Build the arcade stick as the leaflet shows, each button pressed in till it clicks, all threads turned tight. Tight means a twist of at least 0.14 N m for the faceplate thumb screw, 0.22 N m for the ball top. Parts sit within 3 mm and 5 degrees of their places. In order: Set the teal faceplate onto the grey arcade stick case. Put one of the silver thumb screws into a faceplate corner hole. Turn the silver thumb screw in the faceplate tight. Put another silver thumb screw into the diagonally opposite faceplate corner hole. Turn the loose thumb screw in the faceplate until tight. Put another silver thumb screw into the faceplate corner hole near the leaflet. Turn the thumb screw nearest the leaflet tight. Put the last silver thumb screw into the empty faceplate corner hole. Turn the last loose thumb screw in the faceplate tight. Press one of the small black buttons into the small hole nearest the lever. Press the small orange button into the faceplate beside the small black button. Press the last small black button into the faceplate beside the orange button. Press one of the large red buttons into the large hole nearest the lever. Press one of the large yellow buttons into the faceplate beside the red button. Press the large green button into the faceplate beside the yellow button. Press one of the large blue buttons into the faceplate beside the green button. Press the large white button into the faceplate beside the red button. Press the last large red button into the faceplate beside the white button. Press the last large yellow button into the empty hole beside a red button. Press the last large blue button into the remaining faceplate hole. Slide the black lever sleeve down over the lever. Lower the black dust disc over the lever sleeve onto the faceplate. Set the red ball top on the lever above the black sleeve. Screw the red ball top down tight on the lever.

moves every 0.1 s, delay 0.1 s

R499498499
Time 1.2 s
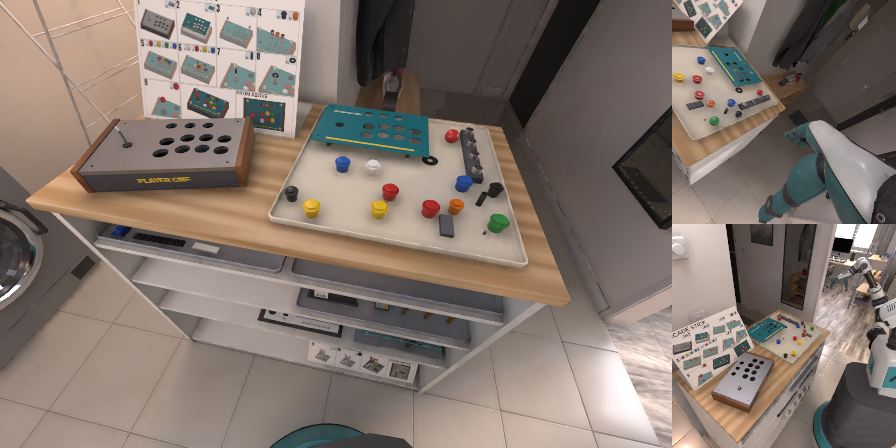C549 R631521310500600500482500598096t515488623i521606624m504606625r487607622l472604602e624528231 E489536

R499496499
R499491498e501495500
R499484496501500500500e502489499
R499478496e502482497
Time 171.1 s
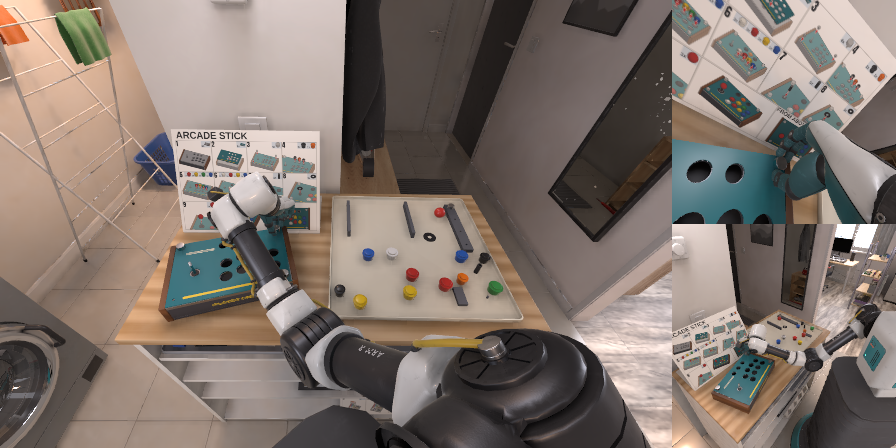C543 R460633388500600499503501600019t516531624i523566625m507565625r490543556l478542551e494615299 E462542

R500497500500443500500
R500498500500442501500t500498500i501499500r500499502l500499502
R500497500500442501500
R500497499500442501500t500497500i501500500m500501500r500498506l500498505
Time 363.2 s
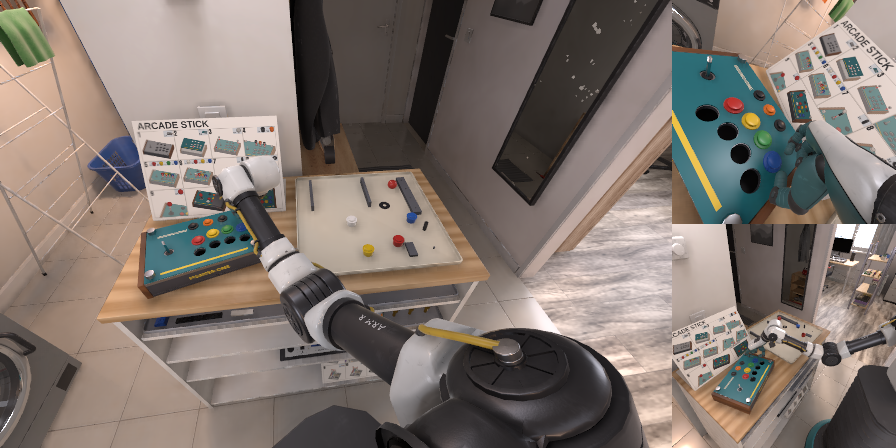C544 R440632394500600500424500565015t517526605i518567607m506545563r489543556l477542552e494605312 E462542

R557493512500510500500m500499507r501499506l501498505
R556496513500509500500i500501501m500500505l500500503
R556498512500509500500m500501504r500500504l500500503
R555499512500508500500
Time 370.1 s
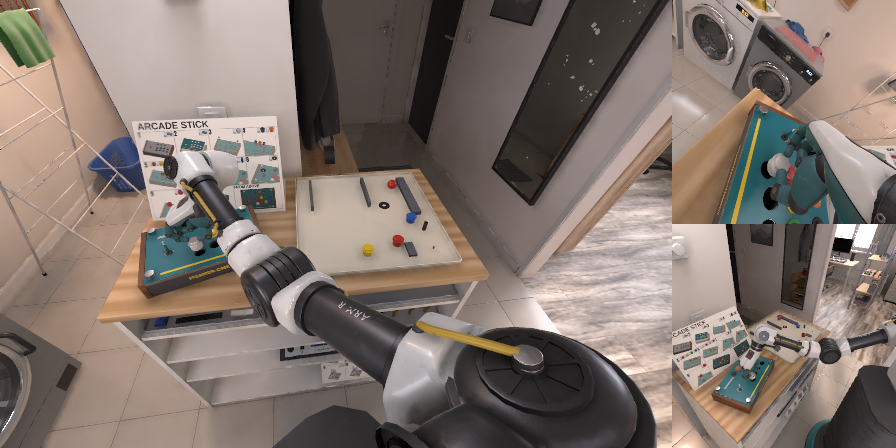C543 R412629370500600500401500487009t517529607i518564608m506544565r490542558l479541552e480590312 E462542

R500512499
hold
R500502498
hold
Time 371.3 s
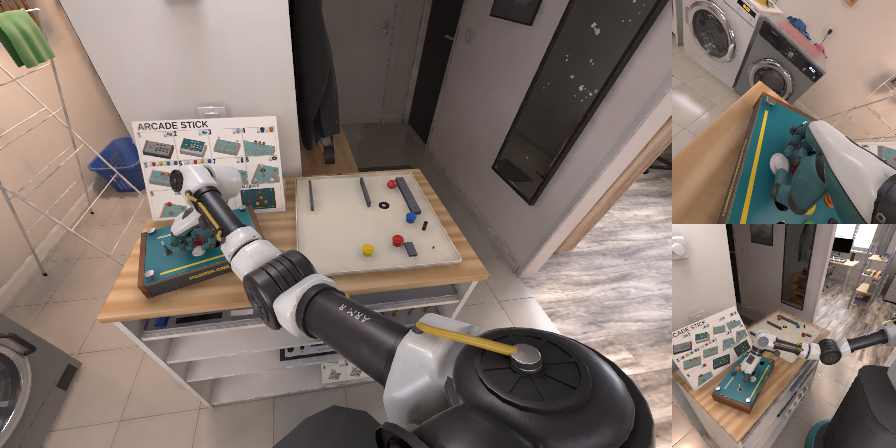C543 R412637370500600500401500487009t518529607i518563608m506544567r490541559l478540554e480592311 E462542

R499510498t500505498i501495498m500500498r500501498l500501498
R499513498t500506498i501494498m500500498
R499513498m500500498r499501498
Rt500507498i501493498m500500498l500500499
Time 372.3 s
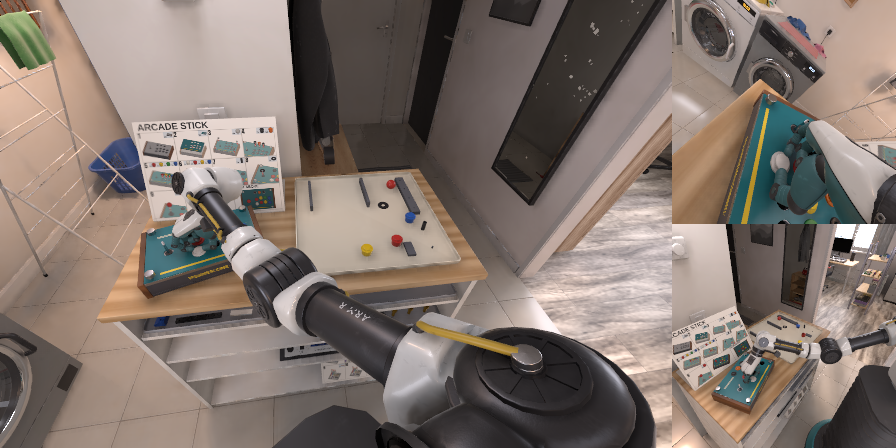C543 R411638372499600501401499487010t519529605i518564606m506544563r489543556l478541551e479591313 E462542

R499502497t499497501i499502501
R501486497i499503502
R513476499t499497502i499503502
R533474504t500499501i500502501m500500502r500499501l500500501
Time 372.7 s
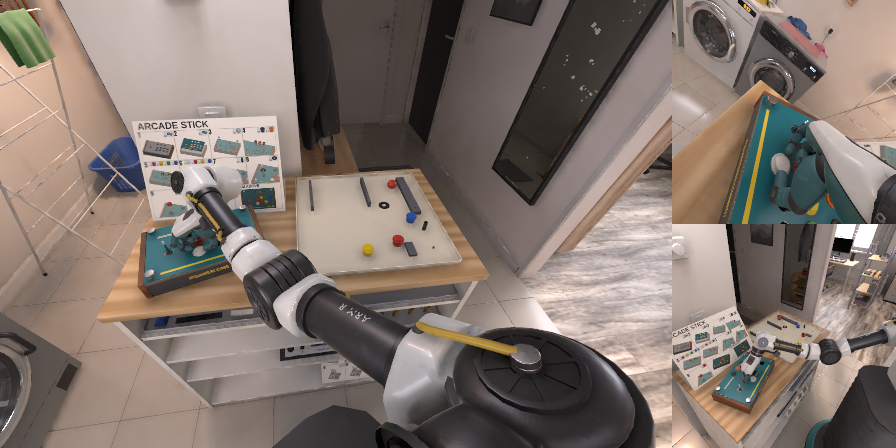C543 R413636370500600500401500486014t518526605i518566606m506545564r489543556l478541551e481592311 E462542

R551483506m500499505r500500503
R558490507m500500506r500498506l501498505
R558493507i500501500m500500506r500499503l501499503
R556495507t499500500m500500505r501497504l501498506
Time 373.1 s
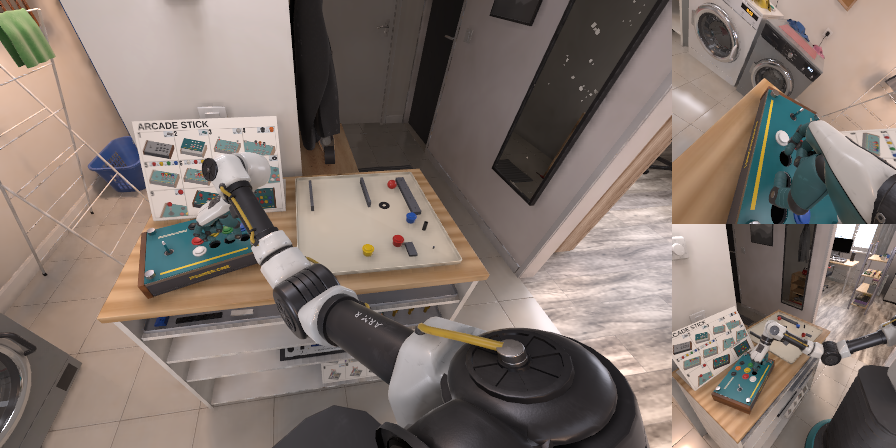C543 R431630373499600501401500487015t518525606i518567607m506544569r490542560l478540554e490601312 E462542

R556496507m500499504r500499505
R557497507l501499504
R557498508r500500502
R557498508m500500501r500500501
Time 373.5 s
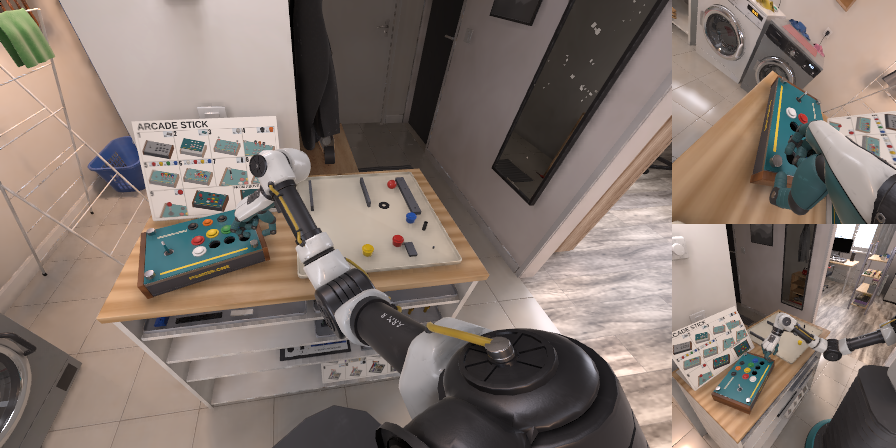C543 R453629376500600501401500487015t517525606i518568607m506543574r490540566l479539559e507609315 E462542

R556498507
R556498507
R556499507
R556499507
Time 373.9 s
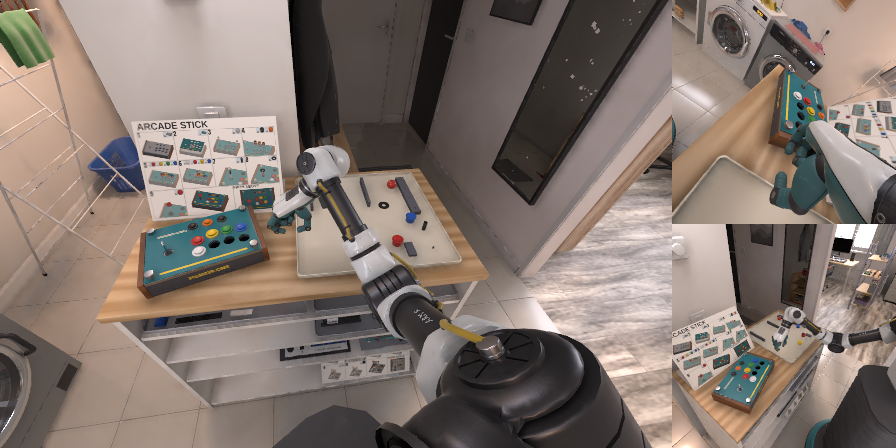C543 R475629380500600501401500487015t517525606i518568607m506543574r490540566l479539560e528611319 E462542

R557500507
R557500507
R556500507
R556500507
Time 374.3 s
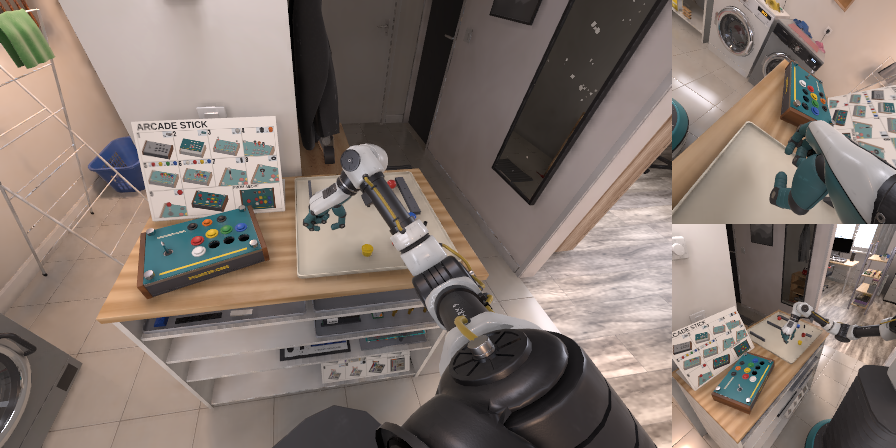C543 R497629383500600500401500487015t517525606i518568607m506543574r490540566l479539560e551606321 E462542

R556501507
R556502507
R556503507
R556504507
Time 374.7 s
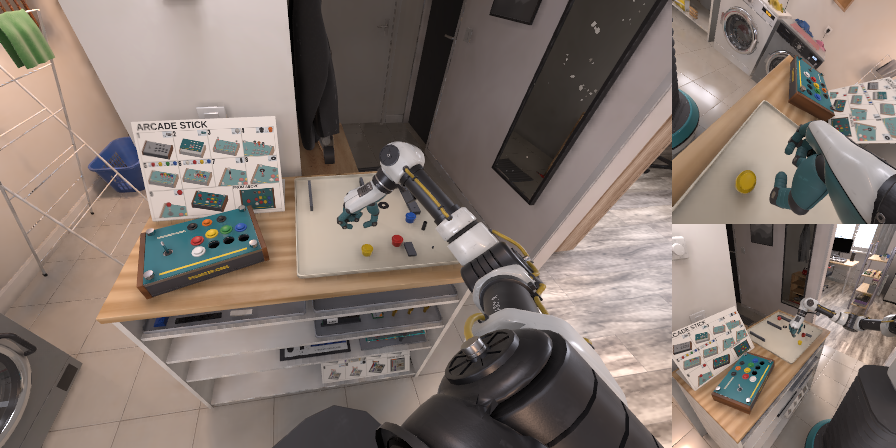C543 R519631386500600500401500486015t517525606i518568607m506543574r490540566l479539560e571596320 E462542

R554505507
R553507507
R546510506
R533513503
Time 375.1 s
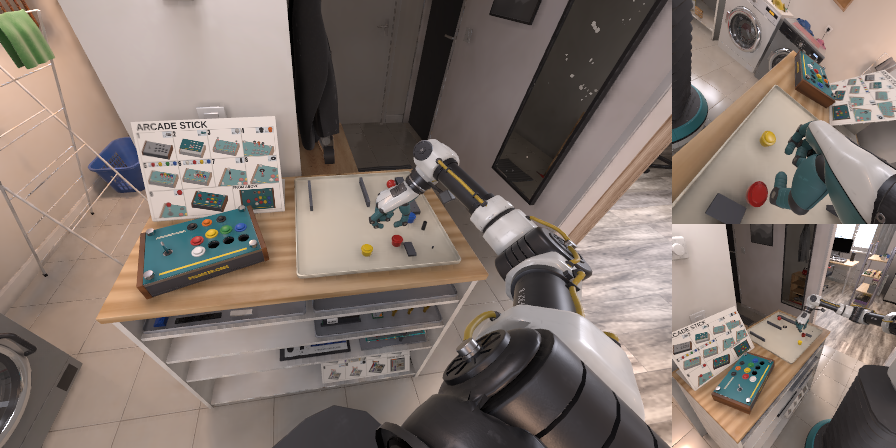C543 R540634389500600500401500487015t517525606i518568607m506543574r490540566l479539560e581585318 E462542

R519511501500499499500
R508506499
hold
hold
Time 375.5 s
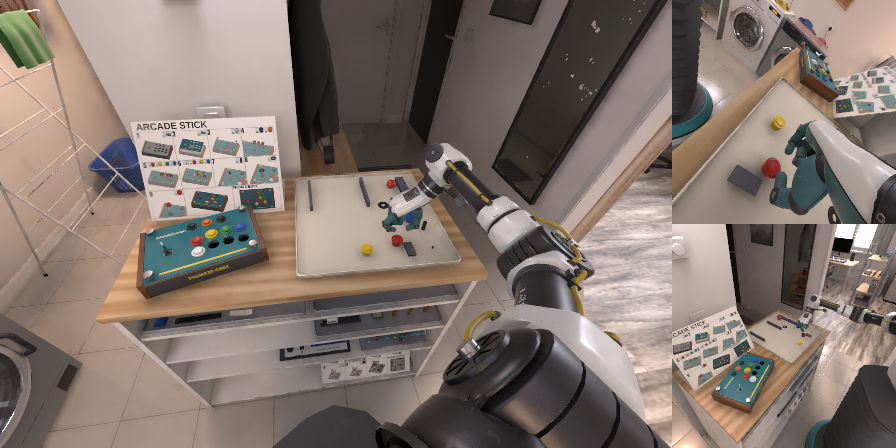C544 R547638390500600500401500486015t517525606i518568607m506543574r490540566l479539560e582585318 E462542

hold
R498509499
R496520500
R496522500
R497515499
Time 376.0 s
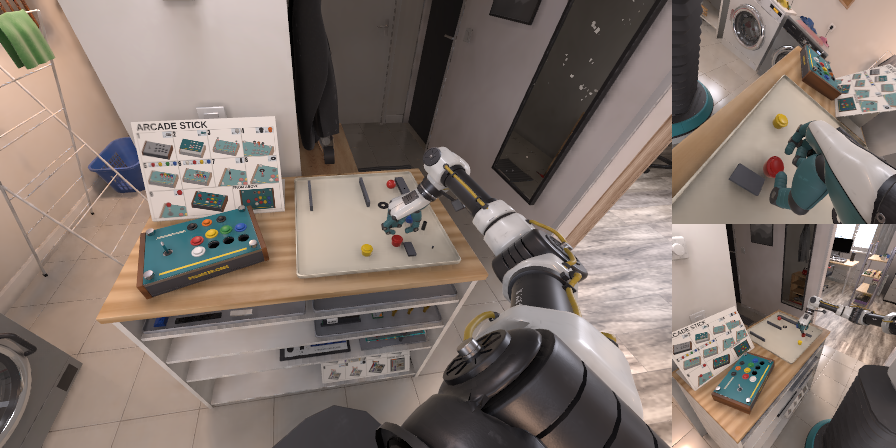C543 R547642391500600500401500486015t517525606i518568607m506543574r490540566l479539560e580588319 E462542

R499507499
hold
hold
Rt501505500i500495501
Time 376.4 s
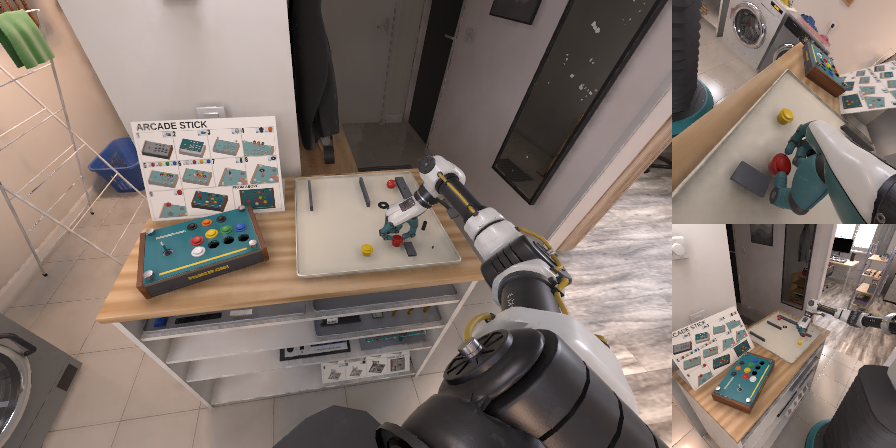C544 R546646391500600500401500486015t517525606i518568607m506543574r490540566l479539560e577590319 E462542

Ri501491501
R500498498i500496500
Rt500499499i500500499
Rt500502498i500499498m500500498r500500499l500501499
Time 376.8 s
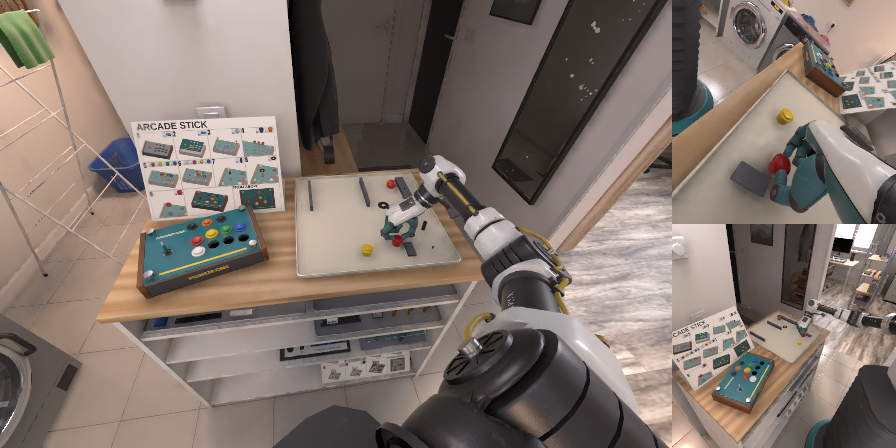C543 R547646391500600500401500486010t517528607i518563608m506543574r490540566l479539560e577590319 E462542

Rm500500497r500500497l500500497
Rt500503499i500496499m500500497
Rt501504499i501495499m500500497r500500497l501500497
Rt500505499i501494498m500500497r500500497l501501497
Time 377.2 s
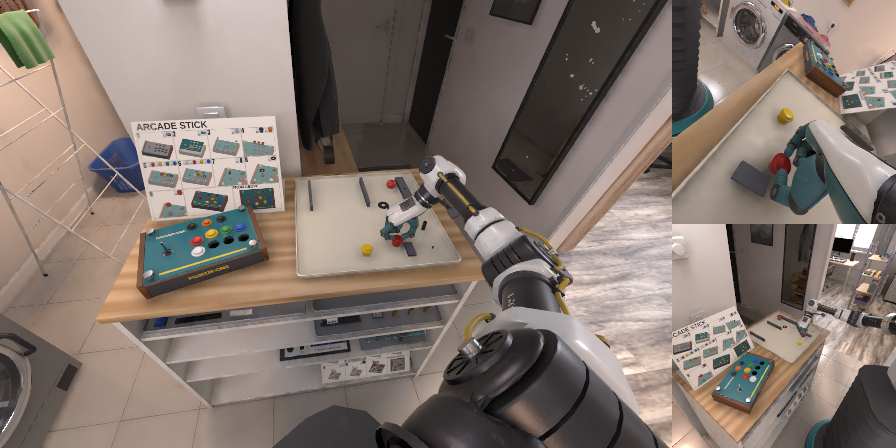C543 R547646391500600500401500486009t517529606i518564607m506543572r490540564l479539557e577590319 E462542

Rm500500497
Rm500500497r500500497l500501498
Rm500500497r500501497l500500498
R499490499m500500497l500500498
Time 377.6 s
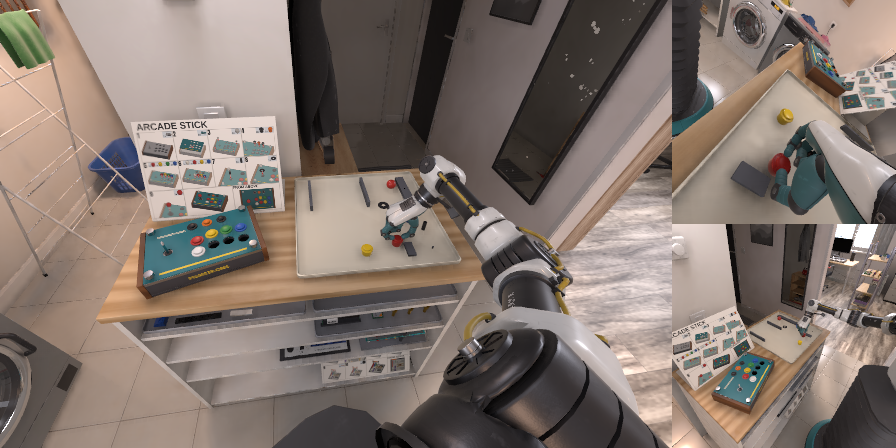C543 R547646391500600500401500486009t517529606i518564608m506543568r490540560l479540554e577590319 E462542

R499473499500501500500
R490461498500502500500m500500497r500501498l500501498
R473460495500503500500
R456467493500504500500
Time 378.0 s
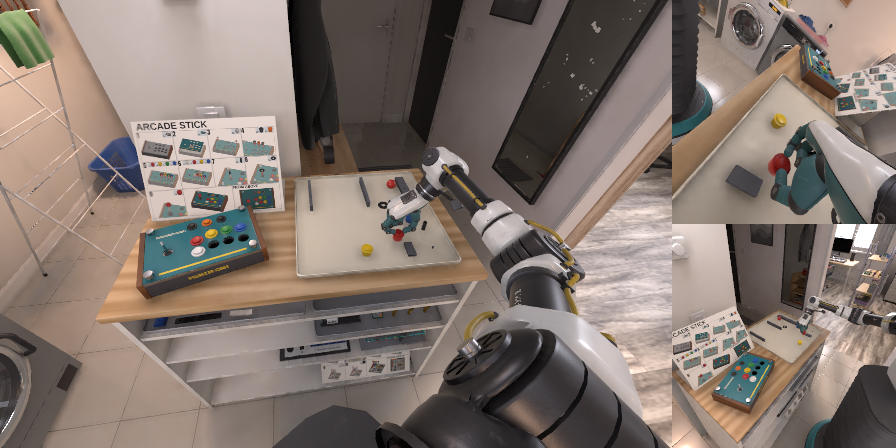C544 R546638391500600500401500487009t517529607i518564608m506543565r490541558l479540552e581586318 E462542

R447476493500504500500m500501499r500501499l500501499
R443483493500504501500
R442488493500504501500
R442490493
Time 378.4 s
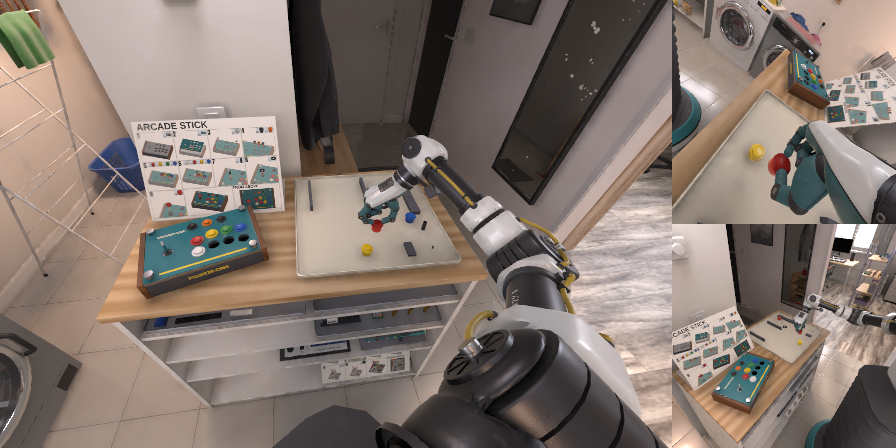C543 R527628389501600500400501492009t517529607i518564607m506544563r490542556l478542551e577589319 E462542

R442491493500503500500
R441492493500503500500
R441493492500503500500
R441494492501503500500
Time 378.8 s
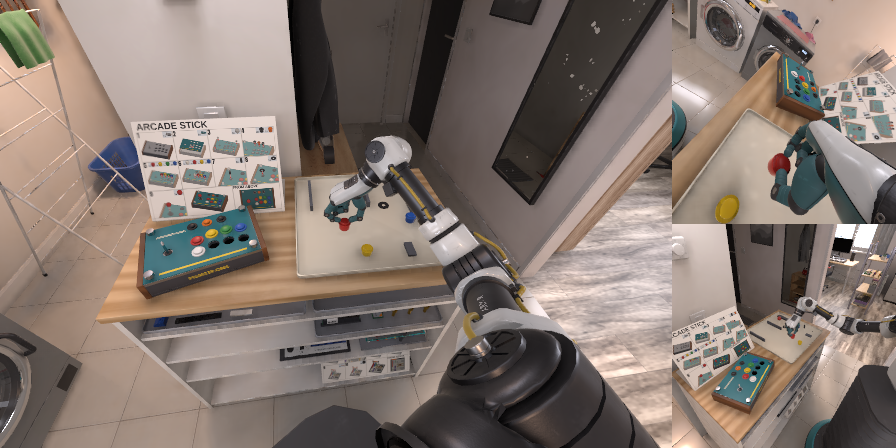C543 R504625386500600500400500497009t517529607i518564607m506544563r490542556l478542551e561600322 E462542

R442495492501503500500
R442496492
R442496492500502500500
R441496493500503500500
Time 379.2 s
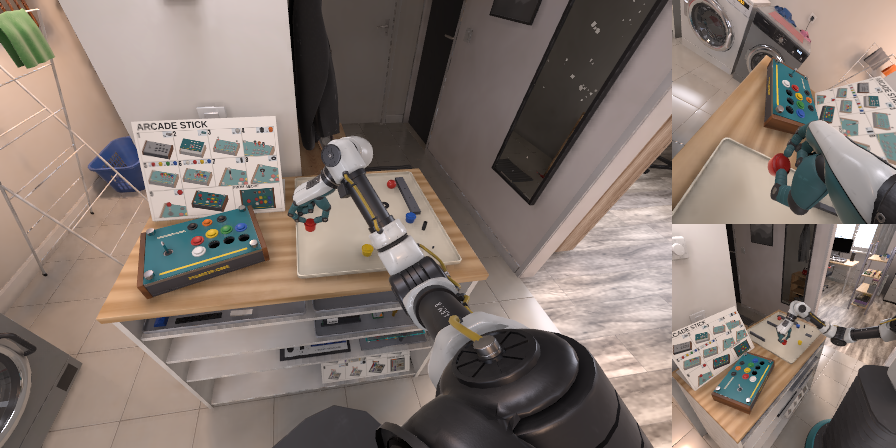C543 R482624384500600500400500500009t517529607i518563607m506544563r490542556l478542551e537608322 E462542

R442497493501503500500
R442497492501503500500
R443498492501503500500
R442498492
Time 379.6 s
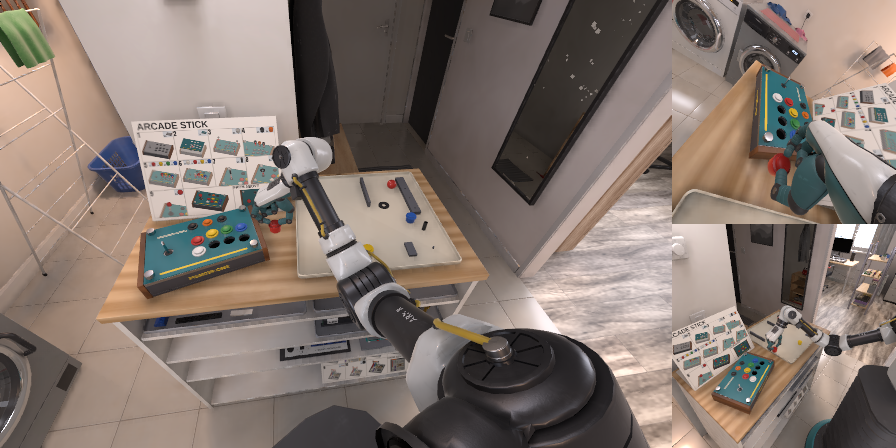C543 R459624382500600500400500504009t517529607i518563607m506544563r490542556l478542551e513609319 E462542

R442500492501503500500
R442501492501503500500
R444503492501504500500
R451504493501503500500
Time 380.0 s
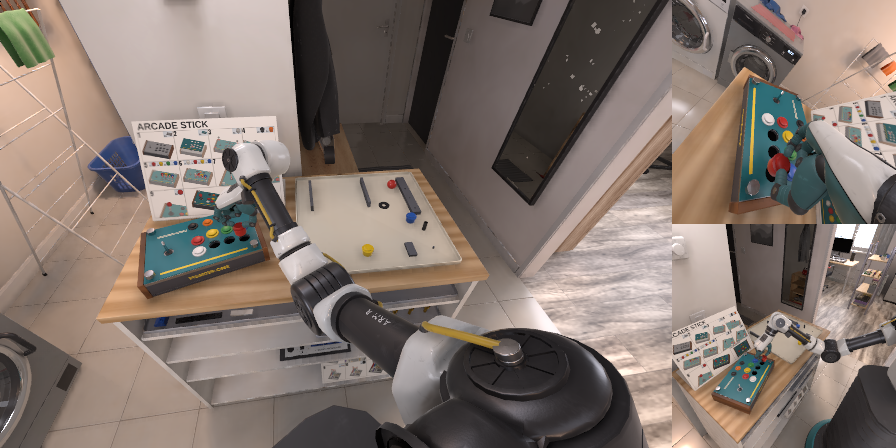C543 R436624379500600500400500508009t517529607i518563607m506544563r490542556l478542551e495603314 E462542

R462507495501503500500
R477507497501503501500
R490504498
hold
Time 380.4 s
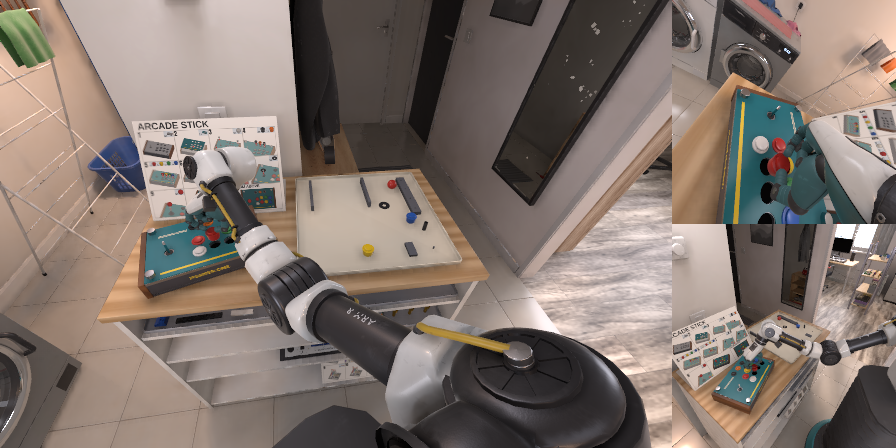C543 R421627377501600500401501512009t517529607i518563607m506544563r490542556l478542551e485596312 E462542

hold
R500498498500500500500
R500500498t500506497i501495499m500501500r499501499
R500508498
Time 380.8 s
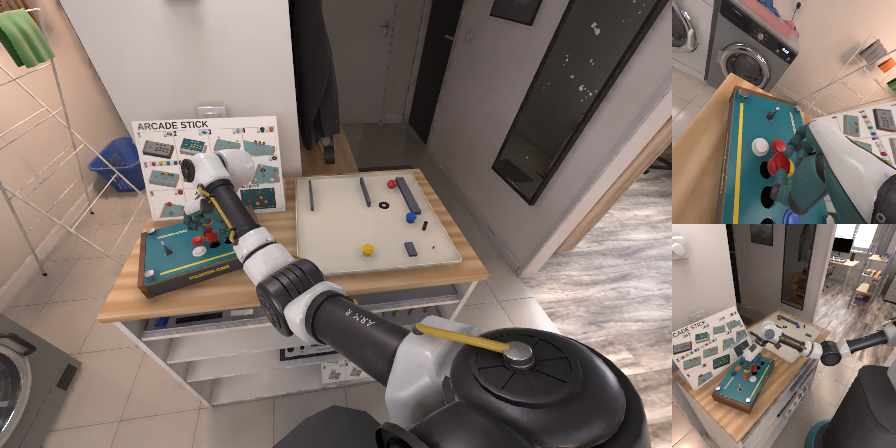C543 R420627377500600500401500512009t517529607i518563607m506544563r490542556l478542551e484597311 E462542

R501516497
R501517497
R501512498
R500505499500500500500t500503498i500496498
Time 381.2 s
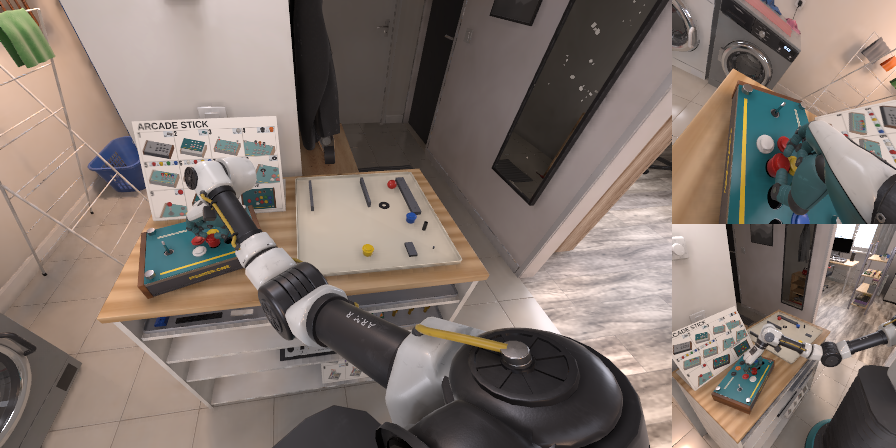C543 R420633377500600500401500512009t517530606i518564609m506545563r490543556l478542551e485599310 E462542

Rt500501498i500497498m500499502r500500502l501500502
Rt500501499m500499503r500499503l501499503
Rm500499503r500499503
Rm500500503r500499502
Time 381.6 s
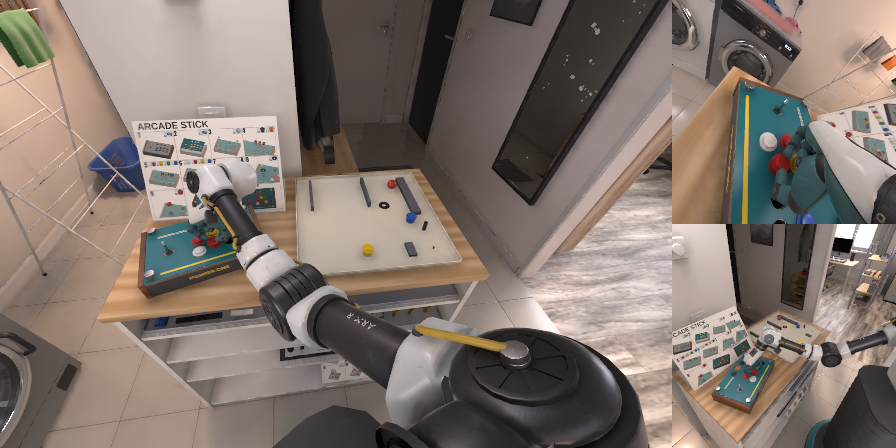C543 R420634377500600500401500512009t517530606i517564608m506544564r490542557l478541552e485599310 E462542

R500500498t500502499
R500503498m500500501
R500506498
R500507499m500500499
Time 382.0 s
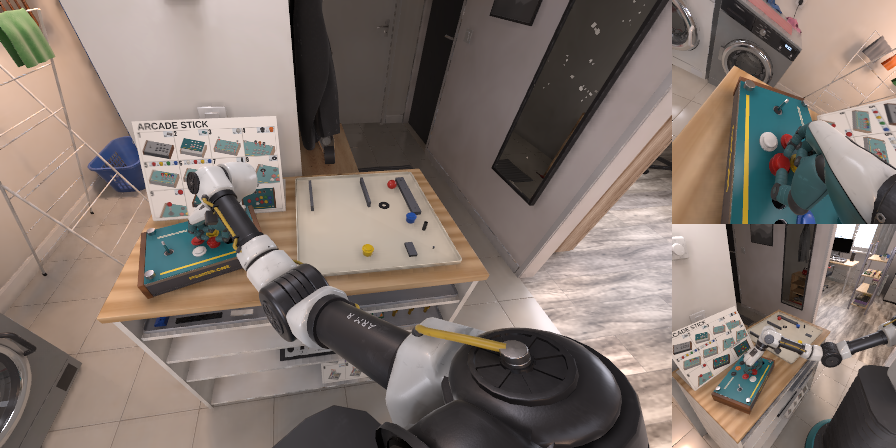C543 R420635377500600500401500512009t517530606i518564608m506544567r490542559l479541554e485599310 E462542

R500506499
R500507499
R500510498t500503498i501496499m500500499r500501499
R500512498t500504498i501495499m500500498r500501498l500500499
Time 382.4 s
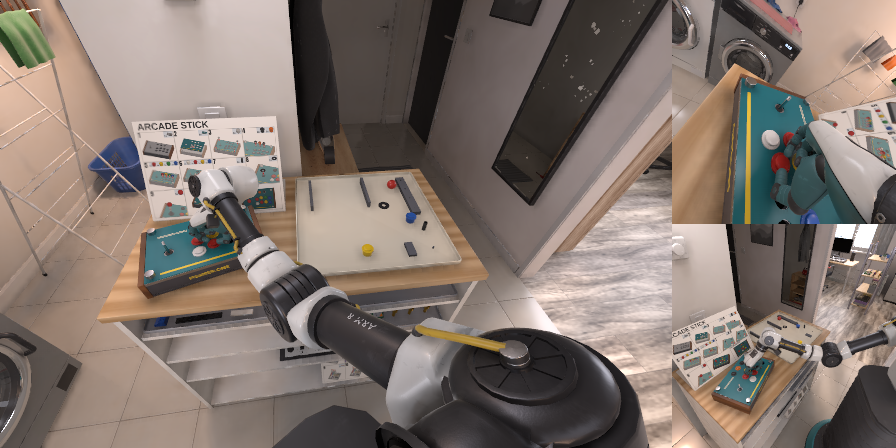C543 R420637378500600500401500512009t518530606i518564607m506544566r490542559l479541554e485599310 E462542

R500512498t500505498l500501498
R500512498i501494499m500501498r500501498
Rt500506498i501493498
Rr500501499l500500499
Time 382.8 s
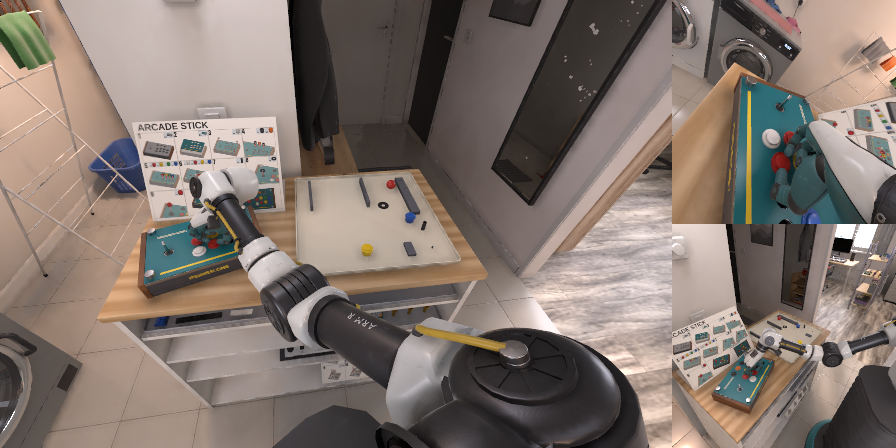C543 R420638378499600501401499513010t518530605i518564606m506545564r490543557l478542551e485599311 E462542

Rm500500499r500500499
R499512498t500505499i501494499
Rt500502500i500498500
Rt500499500i500501500m500500501r500500501l500500501
Rt500498500i500502500m500500501
R499509498
R501495498t500498501i500503502
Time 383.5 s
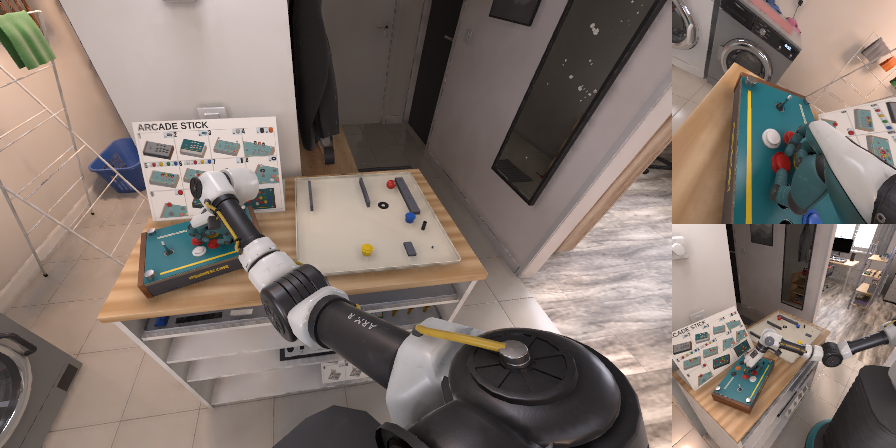C543 R419638378499600501401498512011t518528605i518564605m506545564r490543557l478542552e485599311 E462542

R506480498499499498500i499504502
R522474499499497499500
R541476500500495499500t499499500m500499504r500498503l501498502
R556487500500495499500i499501501m500499507r500499503l501499503
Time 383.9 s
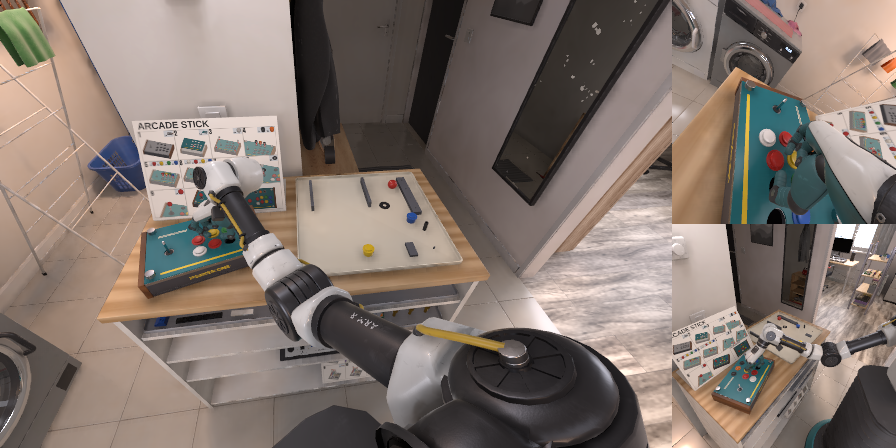C544 R426632377500600500401500510014t518527606i517567607m506545564r490543557l478541552e488600311 E462542

R559491501500495500500t499499501i500501501m500498508r500497504l501497504
R558495501499496500500m500500506r500498504l501499505
R557496501499496500500r500498504
R557498501499496499500m500500502r500500502
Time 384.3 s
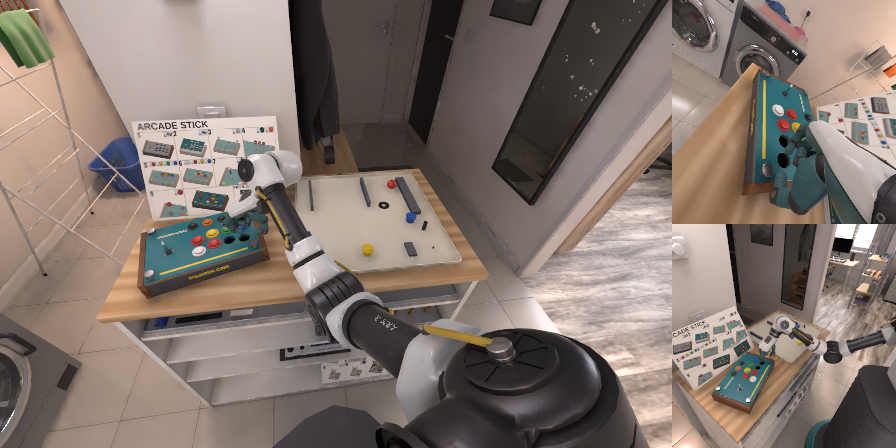C543 R448629378500600500400500504015t517526606i517568608m506543573r490540562l479539557e502609314 E462542

R558498501500496499500r500500502l500500502
R558499501500497500500
R557499501499497500500r500500502
R557500502499497500500r500501501
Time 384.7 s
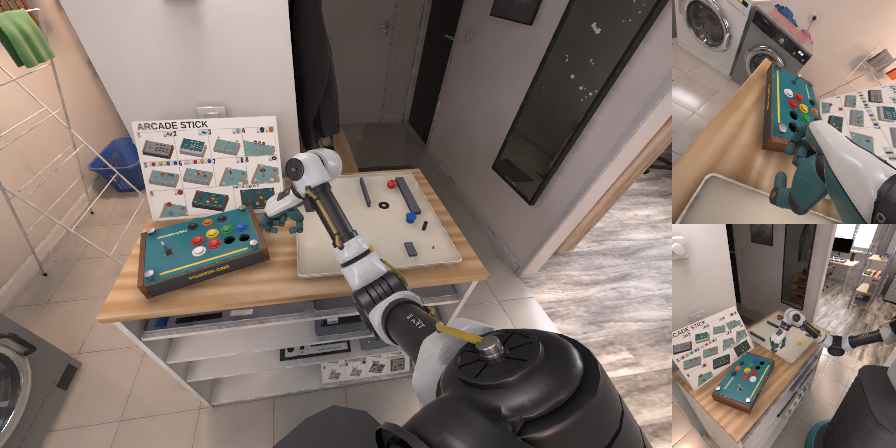C543 R470629379500600500400500499015t517526607i517568608m506543574r490540565l479539559e523613317 E462542

R556500502499496500500
R557501501500496500500
R557502501500497500500
R557503501500497500500
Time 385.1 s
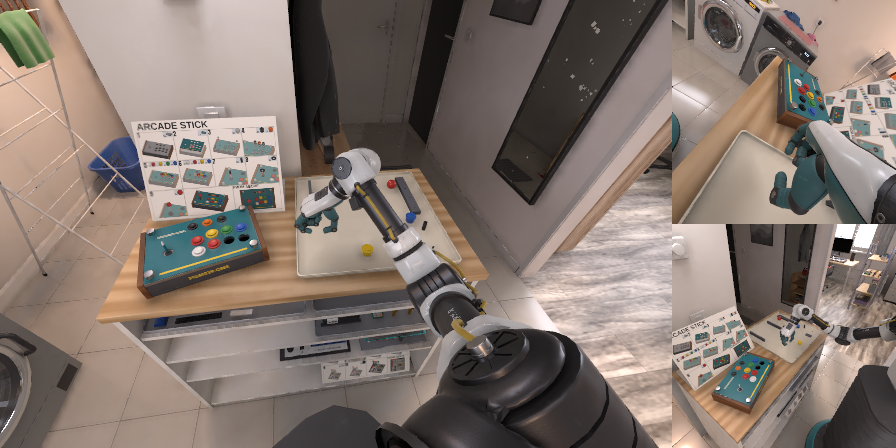C543 R492630380500600500400500494015t517526607i517568608m506543574r490540566l479539560e549609319 E462542

R556505502499497500500
R555508502500496500500
R551510501500496500500
R540513500500496500500
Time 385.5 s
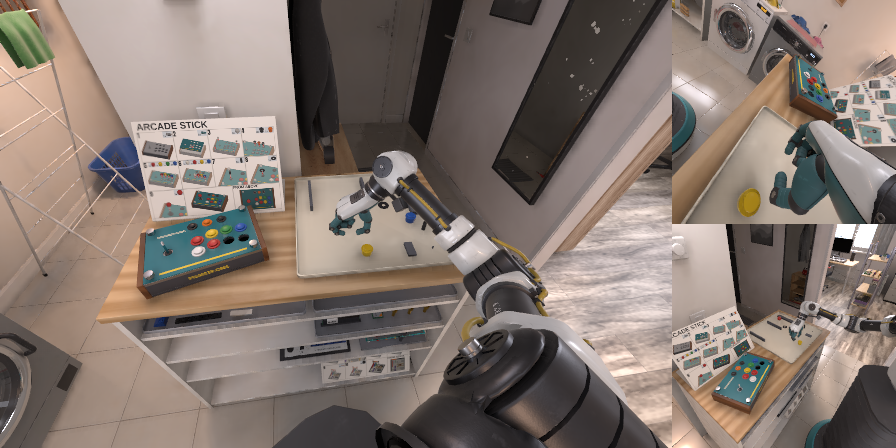C543 R514633381500600500401500490015t517526607i517568608m506543574r490540566l479539560e572598317 E462542

R526514500500497500500
R513510499
R504503499
R500499499
